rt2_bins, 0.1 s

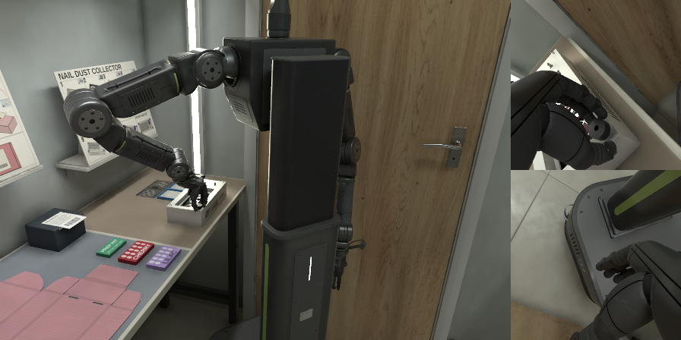R -1 -291 511, 29 -49 -82, -41 71 -57, 81, tips 13 -10 103, 18 89 104, 3 90 105, -11 90 102, -24 88 86. L 181 202 836, -2 1 -100, -61 79 2, 24, tips 13 -22 104, 20 -58 106, 6 -58 106, -8 -34 54, -18 -33 49. Base. Camera -882 587 1400, 81 -46 -36, -48 -88 2

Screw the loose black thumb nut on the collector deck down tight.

0 128 128 128 128 128 128 0 128 128 128 128 128 128 128 128 128 128 128 128 128 128 128 128 128 128 128 128 151 181 128 128 128 128 128 128 128 128 128 128 128 128 128 128 128 128 128 128
